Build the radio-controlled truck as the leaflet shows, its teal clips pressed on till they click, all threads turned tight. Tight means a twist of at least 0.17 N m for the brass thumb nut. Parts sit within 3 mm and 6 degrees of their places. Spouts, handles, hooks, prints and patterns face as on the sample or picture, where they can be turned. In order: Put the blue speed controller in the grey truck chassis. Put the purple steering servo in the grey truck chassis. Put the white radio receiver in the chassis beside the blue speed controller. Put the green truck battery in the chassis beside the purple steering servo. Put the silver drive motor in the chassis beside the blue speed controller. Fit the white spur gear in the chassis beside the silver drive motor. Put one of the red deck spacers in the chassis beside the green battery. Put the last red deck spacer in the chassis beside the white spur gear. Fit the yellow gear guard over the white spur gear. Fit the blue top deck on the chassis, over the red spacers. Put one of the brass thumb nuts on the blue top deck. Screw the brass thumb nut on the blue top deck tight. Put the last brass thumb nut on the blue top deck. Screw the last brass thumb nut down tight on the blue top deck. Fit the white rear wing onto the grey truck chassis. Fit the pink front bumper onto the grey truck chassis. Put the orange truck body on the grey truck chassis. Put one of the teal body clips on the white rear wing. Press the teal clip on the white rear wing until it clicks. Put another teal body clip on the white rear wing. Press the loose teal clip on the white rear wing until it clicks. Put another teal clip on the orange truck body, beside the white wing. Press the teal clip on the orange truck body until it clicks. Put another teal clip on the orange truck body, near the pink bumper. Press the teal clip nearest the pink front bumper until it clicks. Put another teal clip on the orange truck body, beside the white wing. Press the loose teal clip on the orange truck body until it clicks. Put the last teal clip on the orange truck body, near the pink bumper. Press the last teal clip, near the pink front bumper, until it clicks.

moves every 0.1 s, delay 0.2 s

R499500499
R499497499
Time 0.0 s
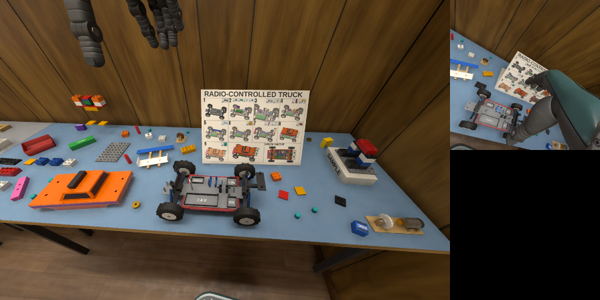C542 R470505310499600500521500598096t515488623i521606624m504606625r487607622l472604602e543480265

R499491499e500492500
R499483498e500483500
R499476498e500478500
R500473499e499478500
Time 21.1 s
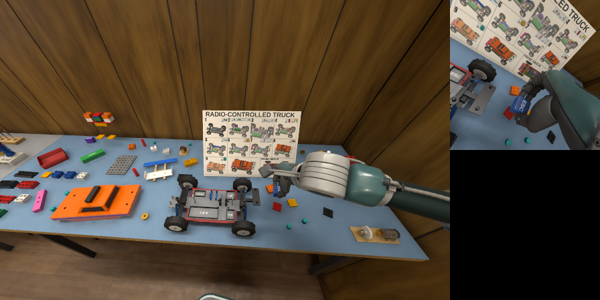C542 R544603322497600497507503600025t515526624i523566625m506566626r490543556l478542551e618553261

R484491504500481500500
R483491503500480500500
R483491503499480501500t500516496m500490495
R483491503499480501500
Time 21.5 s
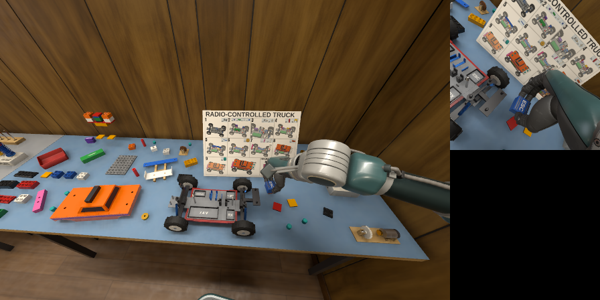C542 R537600324497600496479504598025t515526624i523566625m506566626r490543556l478542551e617552262

R483492503499480500500e495496509
R483492503499480500500e493494511
R483493503499480500500
R483494503499480500500
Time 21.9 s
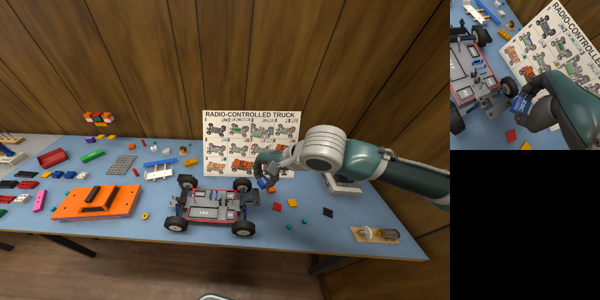C542 R531596326498600494452505587025t514525624i523566625m506565625r490543556l478542551e615551266

R482496503500480500500
R482496503500480500500
R482498503499480500500
R482499503499480500500
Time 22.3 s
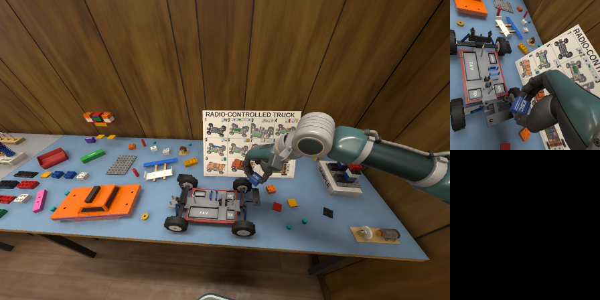C542 R524594327501600492429506570025t514525624i523566625m506565625r490543556l478542551e611550272

R482501503499480500500
R482504503499480500500
R482507504499481500500
R482511503500481499500
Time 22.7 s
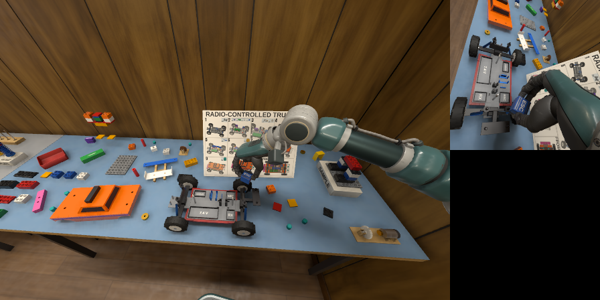C542 R517593329503600491412507546025t514525624i523566625m506565625r490543556l478542551e606552279

R482516503500481499500e482509518
R483525502500482499500e481514517
R485533503500484500500e483519514
R488540502500488500500e486522510
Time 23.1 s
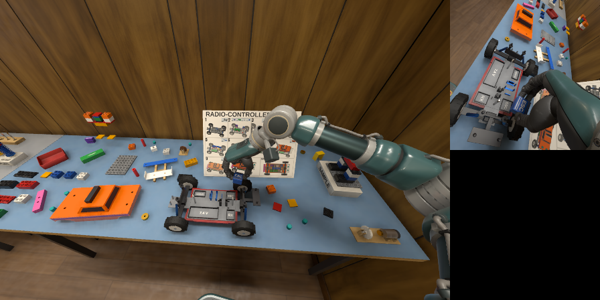C542 R510598330506599492402508520025t514525624i523566625m506565625r490543556l478542551e599555287

R492541501500492500500e490521506
R496534500500496500500
R498524500
R498512499
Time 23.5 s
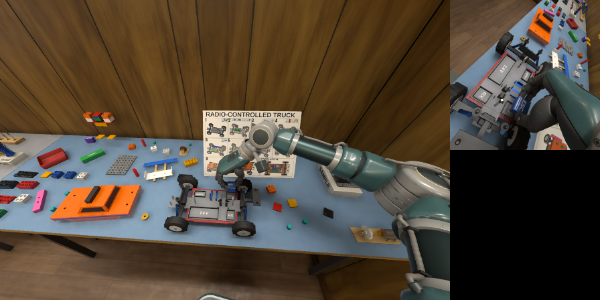C542 R505614331508599492400508502025t514525624i523566625m506565625r490543556l478542551e593564291

hold
hold
hold
R500501499499502499500
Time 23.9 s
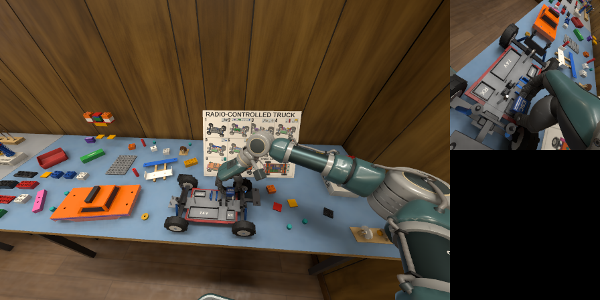C542 R505620332508599493400508501025t514525624i523566625m506565625r490543556l478542551e592567291

R501502499497503498500
R500503499497502498500
R499503499
R499506499
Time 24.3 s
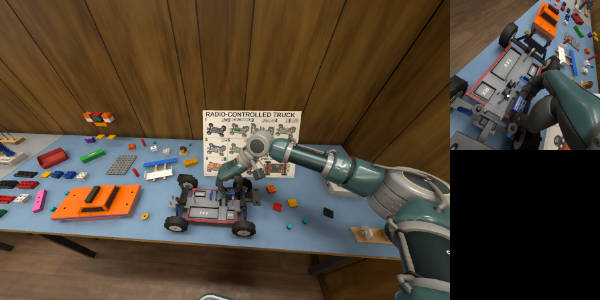C542 R506621331509599490401510503025t514525624i523566625m506565625r490543556l478542551e592567292

R499507499
R499505499
hold
hold
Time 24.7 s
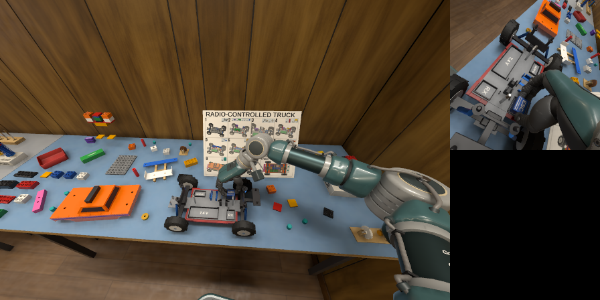C542 R506624331510599489401510503025t514525624i523566625m506565625r490543556l478542551e591568292

hold
Rt500508498i500497499m500495498
Rt501500500i500499500m500499500
Rt500499500i500501500m500501500
Rt500499500i500502500m500502500
Rt500499500i500503500m500502500
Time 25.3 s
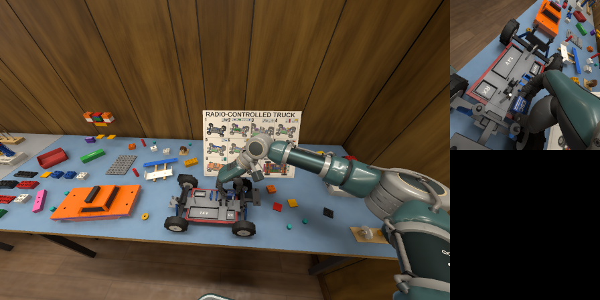C542 R506624331510599489401510503027t514524624i524566625m506566625r490543556l478542551e591568292

Rt500498500i500503500m500503500
Rt500495500i500505500m500506500r500500503l501498502
Rt500497500i500505500r500499504l500499503
Rm500504500r500498507l501498505
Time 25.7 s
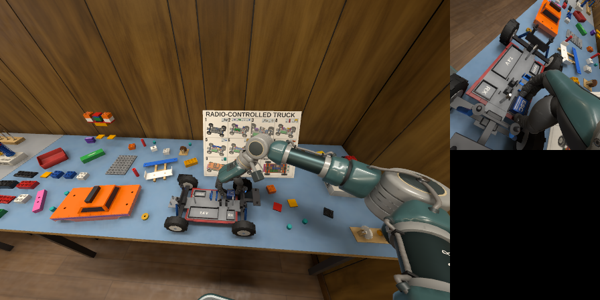C542 R506624331510599489401510503031t515523624i524569625m506568625r490543556l478542551e591568292

hold
Rr500500504
Rr500500502l500500502
R499495499r500500502
